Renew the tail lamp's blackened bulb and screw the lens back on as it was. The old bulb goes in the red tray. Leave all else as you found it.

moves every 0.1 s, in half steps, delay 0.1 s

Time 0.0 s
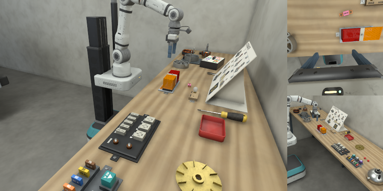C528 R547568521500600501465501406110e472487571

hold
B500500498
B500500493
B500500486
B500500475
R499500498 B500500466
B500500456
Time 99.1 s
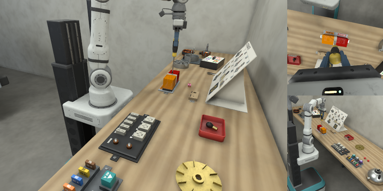C528 R545546488500600500520500598031e455486467

R502508499500616500500
R502508499500622500500
R502508499500622500500
R500508500502622499500
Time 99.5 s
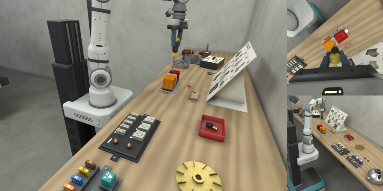C528 R545546488500600500586500552031e455486467

R500508500502622499500
R502508499502622499500
R502508499500622500500
R502508499500624500500
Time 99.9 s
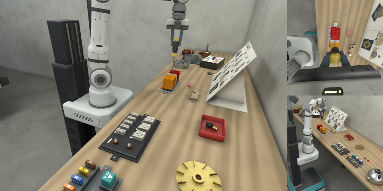C528 R545546488500600500594500466031e455486467

R500508500502624499500
R500508500502622499500
R500508500500622500500
R500508500500622500500
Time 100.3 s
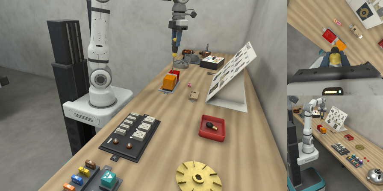C528 R545546488500600500532500405031e455486467

R500508500500622500500
R500508500500622500500
R500508500500622500500
R500508500500622500500
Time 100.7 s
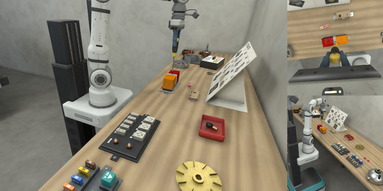C528 R545546488499600500447500415031e455486467

R501508502500622500500
R501508502500616500500
R501506502500602500500
R500500500500564500500
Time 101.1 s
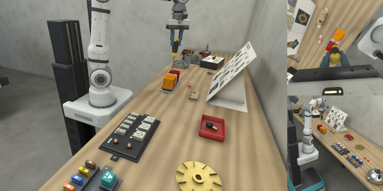C528 R545546488500600500401500486031e455486467

R500492500500518500500
R500490500499462498500
R499492498499418498500
R500496500498394501500
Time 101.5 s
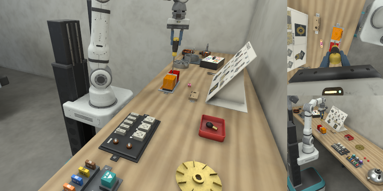C528 R545545488500600500400500502031e454486467

R502498499498384501500
R502500499500380500500
R499500498500380500500
R499498498498380501500
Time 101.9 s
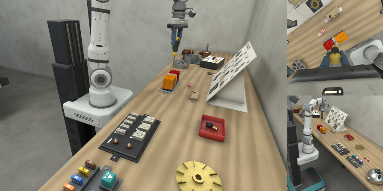C528 R545545488500600500431500428031e454486467

R502498499498378501500
R502500499498378501500
R500500500498380501500
R501500502500380500500
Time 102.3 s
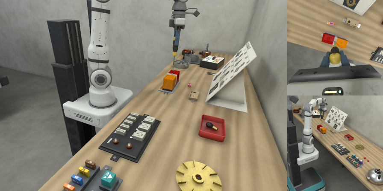C528 R545545487500600500513500401031e455486467

R501500502500378500500
R502500499498378501500
R500498500498380501500
R501498502500380500500
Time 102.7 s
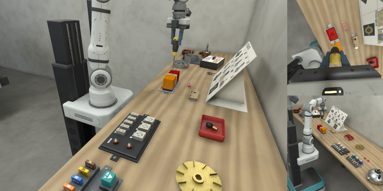C528 R545545488500600500585500448031e455486467

R499500503500378500500
R498500501500378500500
R500500500500380500500
R500498500500380500500
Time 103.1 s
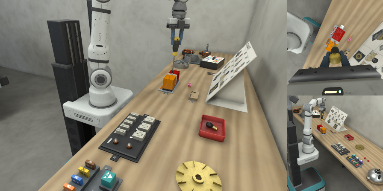C528 R545545488500600500594500533031e455486467

R500500500498380501500
R498504501497386499500
R497508502500398500500
R496510500500438500500
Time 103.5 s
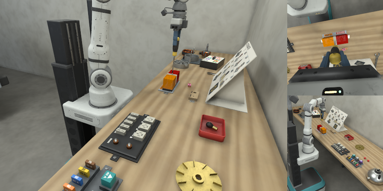C528 R545545488500600499535501594031e455486467

R499510498500478500500
R499508498
hold
hold
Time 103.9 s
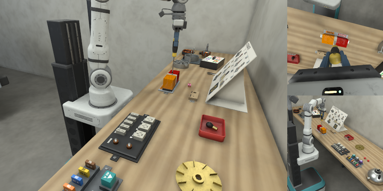C528 R545546488501600500508500600031e454485467

R502508499501542502500
R503508501501586502500
R503508501501612502500
R503508501500620500500
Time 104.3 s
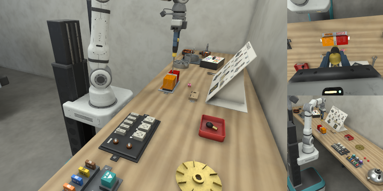C528 R545546488500600500546500589031e455486467

R502508499500622500500
R502508499502624499500
R502508499502624499500
R502508499502624499500
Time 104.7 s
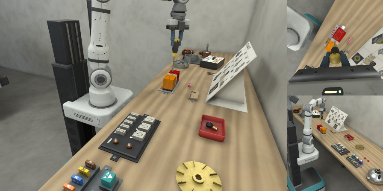C528 R545546488500600500598500521031e455486467

R502508499500624500500
R502508499502624499500
R500508500502624499500
R500508500502624499500
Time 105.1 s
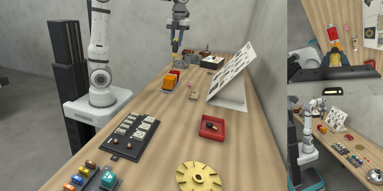C528 R545546488500600500577500437031e455486467

R500508500500622500500
R502508499500622500500
R500508500502624499500
R500508500502624499500
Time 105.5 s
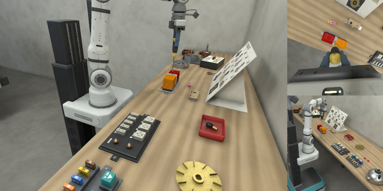C528 R545546488500600500500500400031e455486467

R500508500500624500500
R501508502500624500500
R501508502500624500500
R500508500500622500500
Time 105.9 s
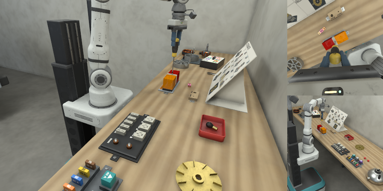C528 R545546488500600500422500437031e454486467

R502508499500616500500
R500506500500604500500
R500500500500566500500
R500492500500520500500
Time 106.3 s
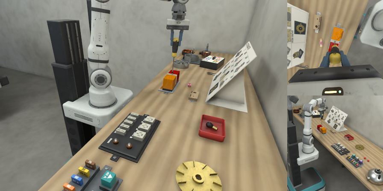C528 R545546488500600500400500510031e455486467

R500490500500464500500
R500492500500418500500
R502496499498392501500
R501498497498384501500
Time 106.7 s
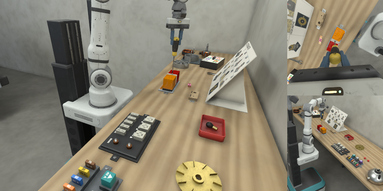C528 R545545488500600500403500474031e454486467

R500500500500380500500
R500500500500380500500
R502500499500380500500
R502500499498380501500
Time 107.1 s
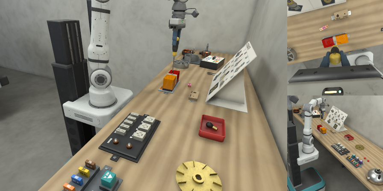C528 R545545488500600500458500409031e455486467

R502498499498378501500
R500498500500378500500
R500500500500380500500
R500500500500380500500
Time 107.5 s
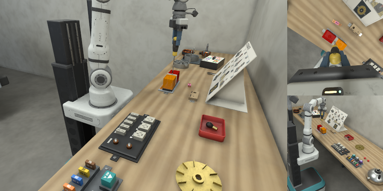C528 R545545488500600500544500410031e455486467

R501500502498378501500
R501500502498378501500
R500498500500378500500
R500498500500380500500
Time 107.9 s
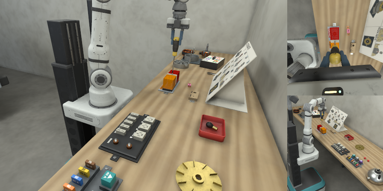C528 R546545488499600500598501479031e455486467

R500500500500380500500
R499500503500378500500
R498500501500378500500
R498500501500380500500
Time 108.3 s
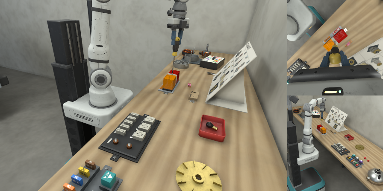C528 R545545488500600500578500563031e455486467

R498502501500386500500
R498506501500400500500
R497510499499438498500
R499512498
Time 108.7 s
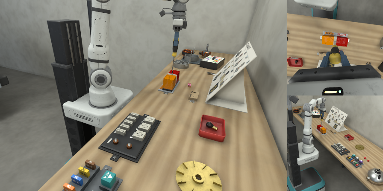C528 R545546488500600500512500599031e455486467

R500508500500496500500
R500508500
hold
hold
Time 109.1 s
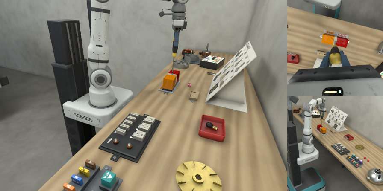C528 R545546488501600500508500600031e454485467

R502508499501544502500
R504508500501588502500
R504508500501612502500
R503508501500618500500
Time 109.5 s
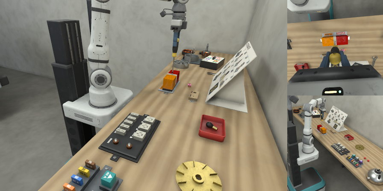C528 R545547488500600500546500589031e455486467

R502508499502622499500
R502508499502624499500
R502508499502624499500
R502508499500624500500
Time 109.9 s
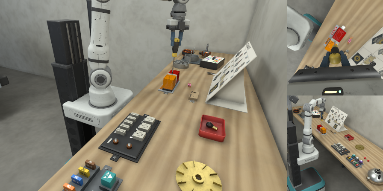C528 R545547488500600500598500521031e455486467

R502508499502624499500
R502508499502624499500
R500508500502624499500
R500508500500624500500
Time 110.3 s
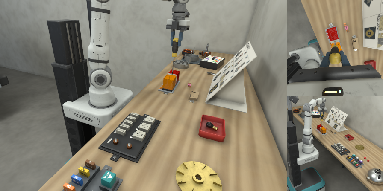C528 R545547488500600500578500437031e455486467

R500508500500624500500
R500508500502622499500
R500508500502622499500
R500508500500624500500
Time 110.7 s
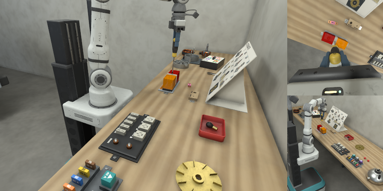C528 R545547488500600500500500400031e455486467

R501508502500624500500
R500508500500624500500
R500508500502624499500
R500508500502622499500
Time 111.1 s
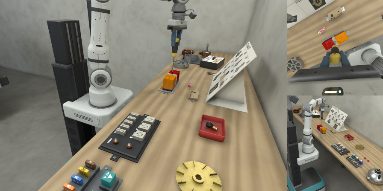C528 R545547488500600500422500437031e455486467

R501508502500616500500
R503506501500604500500
R502500499500566500500
R502492499500520500500
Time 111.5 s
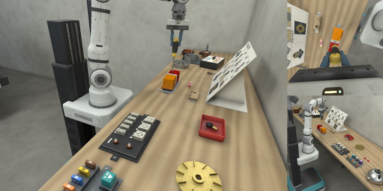C528 R545547488500600500400500510031e455486467

R500490500500464500500
R500492500499418498500
R499496498500392500500
R499498498498384501500
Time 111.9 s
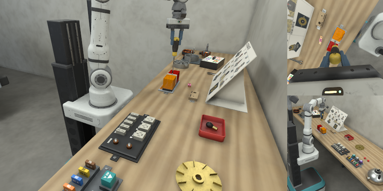C528 R545545488500600500403500474031e454486467

R502500499498380501500
R502500499500380500500
R502500499500380500500
R500498500498378501500
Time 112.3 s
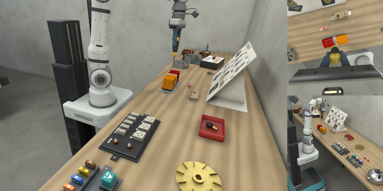C528 R545545488500600500458500409031e455486467

R500498500498378501500
R500500500498380501500
R502500499500380500500
R500500500500378500500
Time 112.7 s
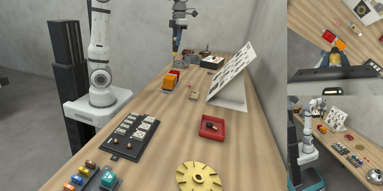C528 R545545488500600500544500410031e455486467

R500500500500378500500
R501498502498380501500
R501498502498380501500
R501500502500378500500
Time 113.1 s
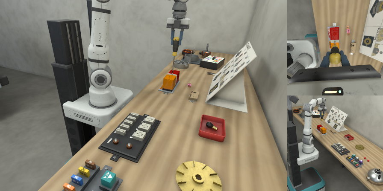C528 R546545488500600500598500478031e455486467

R500500500500378500500
R500500500500380500500
R498500501500380500500
R498500501500380500500
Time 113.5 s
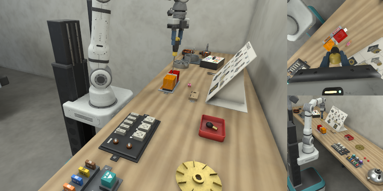C528 R546545488500600500578500562031e455486467

R498502501499386498500
R498506501500398500500
R497510499500438500500
R497512499500478500500
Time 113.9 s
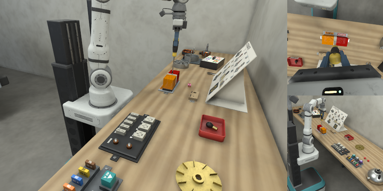C528 R545546488500600500512500599031e455486467

R498508501500496500500
hold
hold
hold
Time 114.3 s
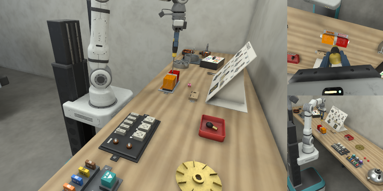C528 R545547488501600500508500600031e454485467

R502508499501544502500
R503508501501588502500
R503508501501612502500
R502508499500618500500
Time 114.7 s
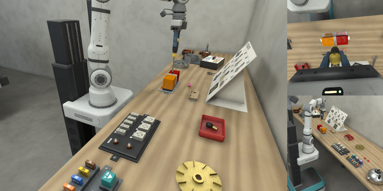C528 R545547488500600500546500589031e455486467

R502508499502622499500
R502508499502624499500
R502508499502624499500
R502508499502624499500
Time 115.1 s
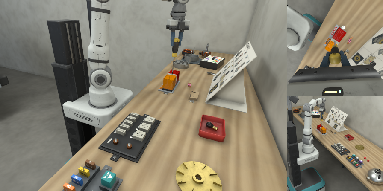C528 R545547488500600500598500521031e455486467

R502508499502624499500
R502508499500624500500
R500508500500622500500
R500508500502622499500
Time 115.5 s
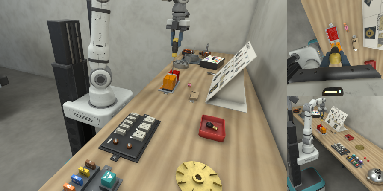C528 R545547488499600500577500437031e455486467

R500508500502624499500
R500508500500624500500
R500508500500624500500
R500508500502624499500
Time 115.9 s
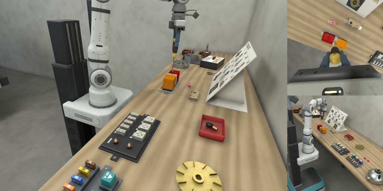C528 R545547488500600500500500400031e455486467

R500508500502624499500
R501508502500624500500
R501508502500624500500
R500508500500622500500
